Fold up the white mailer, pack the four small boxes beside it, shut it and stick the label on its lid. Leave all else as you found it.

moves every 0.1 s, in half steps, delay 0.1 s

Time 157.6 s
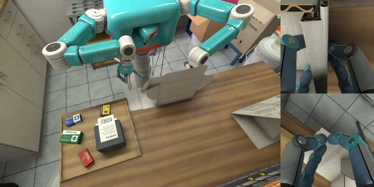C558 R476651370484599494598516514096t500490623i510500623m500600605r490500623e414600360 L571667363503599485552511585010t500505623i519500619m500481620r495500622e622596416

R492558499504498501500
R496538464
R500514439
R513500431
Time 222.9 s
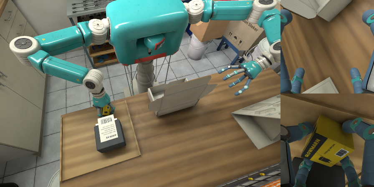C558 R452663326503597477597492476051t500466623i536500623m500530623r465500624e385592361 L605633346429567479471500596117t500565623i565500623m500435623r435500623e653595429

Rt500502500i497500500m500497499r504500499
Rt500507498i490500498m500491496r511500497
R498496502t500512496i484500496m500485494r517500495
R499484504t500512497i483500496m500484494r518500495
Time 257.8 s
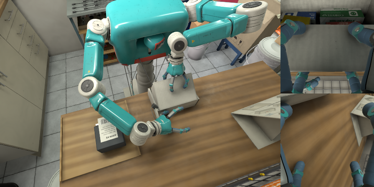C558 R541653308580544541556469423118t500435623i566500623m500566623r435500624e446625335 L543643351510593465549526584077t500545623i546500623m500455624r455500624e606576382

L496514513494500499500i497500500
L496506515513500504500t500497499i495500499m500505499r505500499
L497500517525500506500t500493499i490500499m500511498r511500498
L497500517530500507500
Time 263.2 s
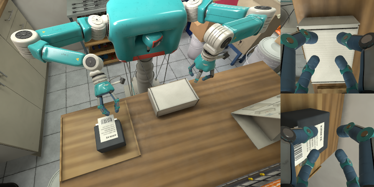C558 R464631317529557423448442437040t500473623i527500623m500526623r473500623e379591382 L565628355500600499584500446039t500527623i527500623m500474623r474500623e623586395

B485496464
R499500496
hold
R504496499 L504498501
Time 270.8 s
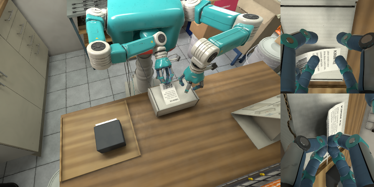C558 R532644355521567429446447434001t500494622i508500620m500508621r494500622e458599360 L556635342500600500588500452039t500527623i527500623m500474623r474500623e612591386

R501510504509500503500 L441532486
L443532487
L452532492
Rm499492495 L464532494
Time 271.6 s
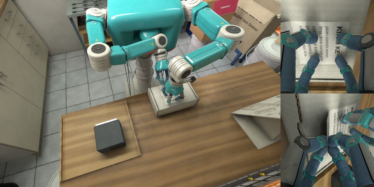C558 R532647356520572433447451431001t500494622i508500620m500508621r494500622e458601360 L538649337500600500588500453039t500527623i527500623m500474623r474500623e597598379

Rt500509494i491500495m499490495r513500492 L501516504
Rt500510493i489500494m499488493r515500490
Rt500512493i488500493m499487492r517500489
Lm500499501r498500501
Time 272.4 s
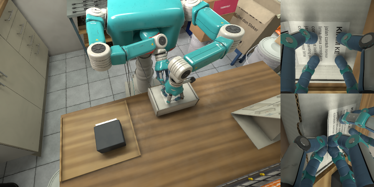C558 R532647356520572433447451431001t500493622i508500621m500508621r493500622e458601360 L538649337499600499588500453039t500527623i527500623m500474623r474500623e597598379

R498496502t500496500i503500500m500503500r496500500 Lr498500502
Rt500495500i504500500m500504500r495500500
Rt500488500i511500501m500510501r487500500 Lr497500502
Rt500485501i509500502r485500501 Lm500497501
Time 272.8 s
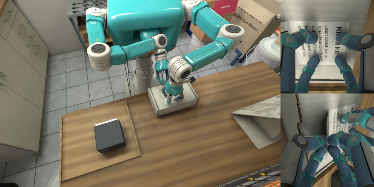C558 R532648356520572433447451431005t500492622i511500621m500510621r492500621e458601360 L538649337500600499588500453039t500526623i527500623m500474623r474500623e597598379

R499494504t500484502i506500502m500507501r483500502
Rt500483504m500503502r482500504
Rt500483505i501500501m500502501r481500505 Lt500501500
Rt500499501r487500503 L502516502r496500501
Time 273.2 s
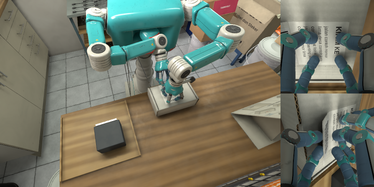C558 R532647356520572433447451431027t500478622i519500623m500519622r482500621e458601360 L538649337500600499588500453039t500526623i527500623m500473623r474500623e597598379

R496498501t500506500
R494498503r491500502 L504514497r495500502
Rt500504500r492500502 L505514493t500502501
R493498505504500501500t500503499i494500498m500494498r502500499 L507514491
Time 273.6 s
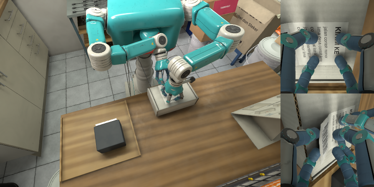C558 R533647357520572433447451431028t500479623i519500623m500520623r477500623e458601360 L538649337499600499588500453039t500526623i527500623m500473623r474500623e597598379

R493498509509502503500t500507496i487500494m500487494r513500495 L507512491t500503501i501500501r494500502
R492498515511502504500t500509495i484500492m500484492r517500492 L506512489m500499501
R493496519511500504500t500507496i491500496m500491496r512500495 L507512491m500500501r493500502
R494494525515498504500t500504498i498500500m500498500r505500499 L504512499t500503501i500500501m500501501
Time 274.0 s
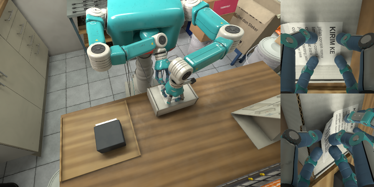C558 R532648358519575437447453429013t500483622i509500618m500509618r484500620e458602360 L538649335499600500588501452041t500526623i527500623m500471623r475500623e596598379

R492492526517500505500t500494503i513500506m500512506r491500505 L503512506t500501500
R486488523519500507500i512500505 L502512510500500498500m500502501r494500502
R479478522521500507500 L500512514t500499500r494500502
R461466509521500507500 L499512516
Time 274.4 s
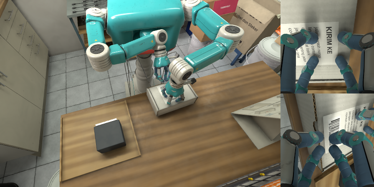C558 R530646363516583446449460424020t500482622i515500622m500515622r484500622e457602360 L538649335499600499588500453043t500528623i526500623m500472623r473500623e597598379

R444458493519502505500e442480492 L497512517m500500501
R429456477517502503500e422476493 L497512517r498500502
R423456464515500504500 L497512519i503500500r500500501
R420456457513500504500 L497512519r501500501
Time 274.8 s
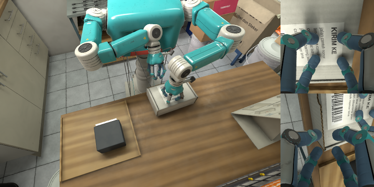C558 R518639362513590458450469419025t500480623i519500623m500519623r480500623e446598358 L538649337499600498588500453038t500527624i525500623m500475624r469500624e598598379

R419460453513500504500 L495512519i503500500m500498500r503500500
R422462446511500504500 L494512525i501500500m500497500r504500500
R421462440511500504500 L495510531r505500500
R423462438511500504500 L495510533i499500500m500496500r506500500
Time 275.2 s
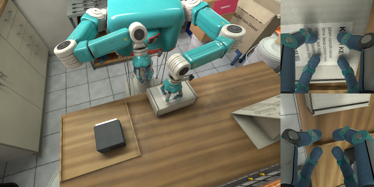C558 R499629350510594468452476416026t500480623i519500623m500519623r480500623e423595360 L537649341499600498588499453039t500527624i527500623m500475623r468500624e599598380

R427466441511502504500 L493510534i499500500r507500500
R456478465 L493510534r507500500
R486490488 L493510534i501500500r506500500
R500496500500500500500 L495510533t500499499e500498500
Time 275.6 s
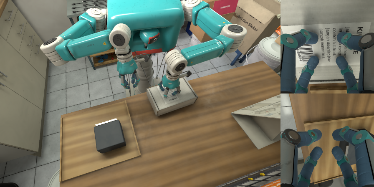C558 R487624340508596474452481415026t500480623i519500623m500519623r480500623e415593362 L535649346500600498588499453041t500527624i525500623m500473623r473500623e600598380

R500498502 L495510531m500498501r503500500
Li503500501
L500508510m500497502r501500500
L501508508r500500501
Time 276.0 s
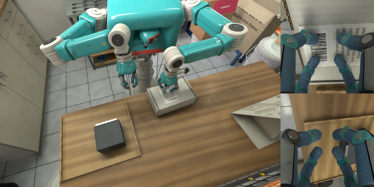C558 R487624340508596474452481415026t500480623i519500623m500519623r480500623e415593362 L534650350499600498588500453039t500526623i525500622m500474622r476500623e600597380

Lt500500501i504500502r499500501
Rt500496500i505500500m500505500r496500500 L501506506t500505501i508500502m500491502r494500501
Rt500487500i513500500m500513500r487500500 L501494506t500513500i519500501m500481501r483500500
Rt500480500i521500500m500521500r479500500 L501480504t500523499i530500499m500469499r471500499
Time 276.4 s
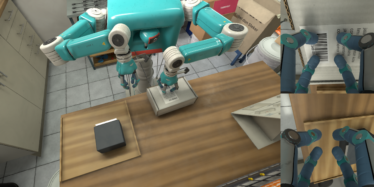C558 R487624340508596474452481415030t500478623i521500623m500521623r479500623e415593362 L534649351500600499588500453043t500529623i528500623m500472623r475500623e600597380

Rt500475500i526500500m500526500r474500500 L500466502t500527499i536500496m500461496r466500498
Rt500474500i528500500m500528500r472500500 L500456502t500524500i527500498m500472498r471500499
Rt500476500i528500500m500528500r472500500 L500454502t500518501i515500500m500486500r482500500
Rm500520499 L507456503t500511500i505500501m500497501r492500500
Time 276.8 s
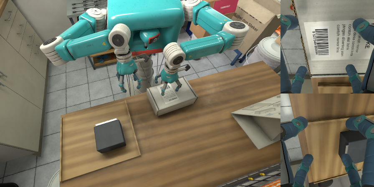C558 R487624340508596474452481415080t500452624i546500624m500546624r454500624e415593362 L534644351500600500588500453105t500556623i561500622m500437622r442500623e600594380

Rt500489499i511500499 L538460510t500505500i500500501
L572464518
Rt500497500 L591466521t500499500
L591468521t500499500m500501500
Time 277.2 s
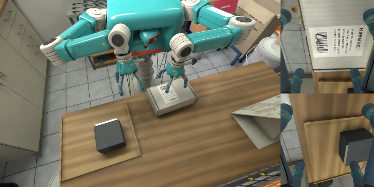C558 R487624340508596474452481415118t500434623i565500623m500565623r435500623e415593362 L544635354500600499588500452120t500567623i566500623m500433623r434500623e611590386

Rt500501500 L589468522e573482547
Rt500501500 L591466521
L591466521
L589468522
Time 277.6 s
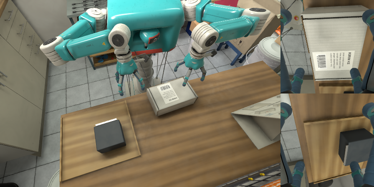C558 R487624340508596474452481415118t500434623i566500623m500566623r435500623e415593362 L564628358500600499588500452118t500566623i566500623m500434623r434500623e626586397

L591466521
L583468521
L553480515
hold
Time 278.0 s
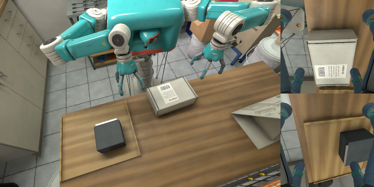C558 R487624340508596474452481415118t500434623i566500623m500566623r435500623e415593362 L582622363500600499588500452117t500566623i566500623m500435623r434500623e636585409

hold
hold
hold
hold
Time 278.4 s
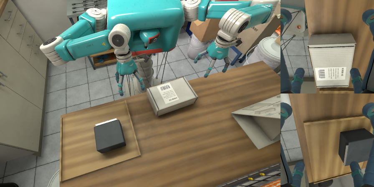C558 R487624340508596474451481415118t500434623i566500623m500566623r435500623e415593362 L583622363500600499588500452117t500566623i566500623m500435623r434500623e636585409

hold
hold
L500496502
hold
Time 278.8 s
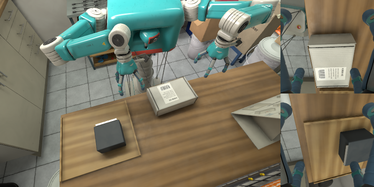C558 R487624340508596474452481415118t500434623i566500623m500566623r435500623e415593362 L582622363500600499588500452117t500566623i566500623m500435623r434500623e636585409

hold
hold
hold
hold
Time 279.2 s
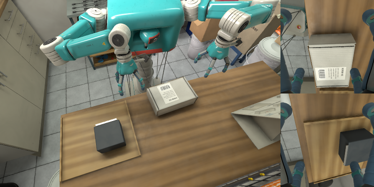C558 R487624340508596474452481415118t500434623i566500623m500566623r435500623e415593362 L583622363500600499588500452117t500566623i566500623m500435623r434500623e636585409

hold
hold
hold
hold
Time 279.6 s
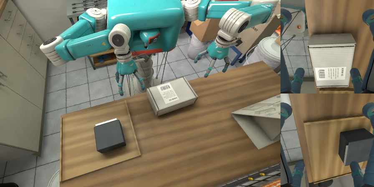C558 R487624340508596474452481415118t500434623i566500623m500566623r435500623e415593362 L583622363500600499588500452117t500566623i566500623m500435623r434500623e636585409

done
